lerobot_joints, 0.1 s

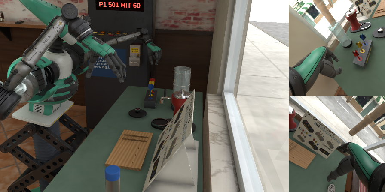R joints 111 79 -49 117 93 -105 36, 403 -326 406, 0 0 -100, 100 0 0, 96, tips 15 -12 123, 21 106 124, 4 106 125, -13 107 122, -28 104 102. L joints 92 88 -66 59 121 -84 -63, 455 610 227, 8 -9 -99, -81 58 -12, 12, tips 15 -28 124, 15 -66 125, 6 -43 74, -10 -40 65, -22 -39 59. Torso joints 198. Base. Camera 662 -1153 669, -14 92 -36, 99 16 2
{"right_j1.pos": 111.1, "right_j2.pos": 79.2, "right_j3.pos": -48.9, "right_j4.pos": 116.6, "right_j5.pos": 92.5, "right_j6.pos": -105.4, "right_j7.pos": 36.2, "right_grip.pos": 100, "right_thumb_x.pos": 15.0, "right_thumb_y.pos": -12.1, "right_thumb_z.pos": 123.1, "right_index_x.pos": 21.1, "right_index_y.pos": 105.7, "right_index_z.pos": 124.2, "right_middle_x.pos": 4.0, "right_middle_y.pos": 106.3, "right_middle_z.pos": 125.3, "right_ring_x.pos": -12.5, "right_ring_y.pos": 106.7, "right_ring_z.pos": 121.6, "right_little_x.pos": -28.1, "right_little_y.pos": 104.4, "right_little_z.pos": 102.2, "left_j1.pos": 92.5, "left_j2.pos": 87.8, "left_j3.pos": -66.4, "left_j4.pos": 58.6, "left_j5.pos": 121.3, "left_j6.pos": -84.5, "left_j7.pos": -62.7, "left_grip.pos": 13, "left_thumb_x.pos": 15.3, "left_thumb_y.pos": -27.5, "left_thumb_z.pos": 123.9, "left_index_x.pos": 14.9, "left_index_y.pos": -66.5, "left_index_z.pos": 125.3, "left_middle_x.pos": 5.9, "left_middle_y.pos": -43.1, "left_middle_z.pos": 73.8, "left_ring_x.pos": -9.7, "left_ring_y.pos": -40.2, "left_ring_z.pos": 64.8, "left_little_x.pos": -21.6, "left_little_y.pos": -39.0, "left_little_z.pos": 58.9, "t1.pos": 198.0, "forward.pos": 0.0, "left.pos": 0.0, "turn_left.pos": 0.0}

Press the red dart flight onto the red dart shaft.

{"right_j1.pos": 111.1, "right_j2.pos": 79.2, "right_j3.pos": -48.9, "right_j4.pos": 116.5, "right_j5.pos": 92.5, "right_j6.pos": -105.5, "right_j7.pos": 36.2, "right_grip.pos": 100, "right_thumb_x.pos": 14.9, "right_thumb_y.pos": -12.0, "right_thumb_z.pos": 123.1, "right_index_x.pos": 21.1, "right_index_y.pos": 105.6, "right_index_z.pos": 124.3, "right_middle_x.pos": 3.9, "right_middle_y.pos": 106.3, "right_middle_z.pos": 125.3, "right_ring_x.pos": -12.6, "right_ring_y.pos": 106.7, "right_ring_z.pos": 121.6, "right_little_x.pos": -28.1, "right_little_y.pos": 104.3, "right_little_z.pos": 102.2, "left_j1.pos": 93.7, "left_j2.pos": 85.5, "left_j3.pos": -65.2, "left_j4.pos": 53.6, "left_j5.pos": 118.9, "left_j6.pos": -87.3, "left_j7.pos": -64.6, "left_grip.pos": 13, "left_thumb_x.pos": 15.1, "left_thumb_y.pos": -27.2, "left_thumb_z.pos": 123.9, "left_index_x.pos": 14.7, "left_index_y.pos": -66.0, "left_index_z.pos": 125.3, "left_middle_x.pos": 5.7, "left_middle_y.pos": -43.3, "left_middle_z.pos": 74.1, "left_ring_x.pos": -9.7, "left_ring_y.pos": -40.2, "left_ring_z.pos": 65.9, "left_little_x.pos": -21.3, "left_little_y.pos": -39.0, "left_little_z.pos": 58.7, "t1.pos": 198.0, "forward.pos": 0.0, "left.pos": -0.1, "turn_left.pos": 0.0}
